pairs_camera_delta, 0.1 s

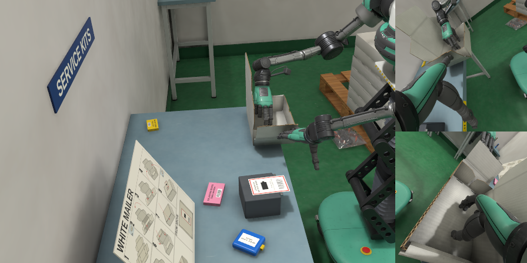R 279 -49 1786, 6 83 55, -3 55 -83, 64, tips 15 7 124, 24 86 125, 6 86 125, -9 41 65, -21 39 59. L 355 77 1487, 5 78 62, 35 57 -74, 96, tips 17 31 114, 26 -146 93, 4 -154 102, -18 -145 97, -39 -123 85. Base. Camera 1830, -7 -83 -55

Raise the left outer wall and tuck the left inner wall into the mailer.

R: position x=+2 y=+9 z=+10 rotation rx=-0.1 ry=+0.3 rz=-0.4 grip=-2 thumb thumb_x=+1 thumb_y=+1 thumb_z=+0 index index_x=+0 index_y=-1 index_z=+0 middle middle_x=+0 middle_y=-1 middle_z=+0 ring ring_x=+0 ring_y=+0 ring_z=+0 little little_x=+0 little_y=+0 little_z=+0 | L: position x=-29 y=-19 z=+2 rotation rx=-2.1 ry=+8.4 rz=+4.8 thumb thumb_x=+0 thumb_y=+0 thumb_z=+0 index index_x=+2 index_y=+5 index_z=+7 middle middle_x=+0 middle_y=-2 middle_z=-3 ring ring_x=+0 ring_y=+0 ring_z=+0
